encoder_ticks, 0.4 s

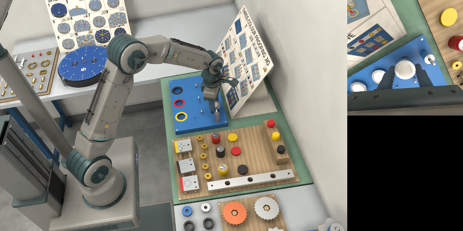R joints -40 37 -10 95 8 49 52, 515 298 63, 0 0 -100, -42 -91 0, 45. Torso joints 462. Base. Camera 400 -576 1037, -4 66 -75, 99 -10 -14
1588,2466,1934,3129,2138,2603,2642,45,462,0,0,2048

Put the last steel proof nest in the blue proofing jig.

1592,2477,1937,3134,2142,2585,2638,35,462,0,0,2048
